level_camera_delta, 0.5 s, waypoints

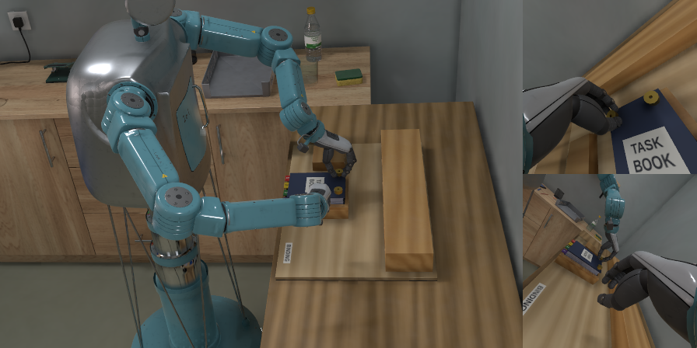R 32 1137 1405, 11 94 33, 29 -35 89, 21, tips 15 29 125, 24 64 126, 6 65 125. L 96 1205 1671, 0 100 0, -99 0 -13, 12, tips 18 -34 124, 24 -59 125, 6 -63 124. Base. Camera 2138, -6 58 81, 99 10 0

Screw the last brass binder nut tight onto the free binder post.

R501500500500500500501t499500500i500500500m500500500 L502500502500602499488t499496499i500502500m500502500 B500500500
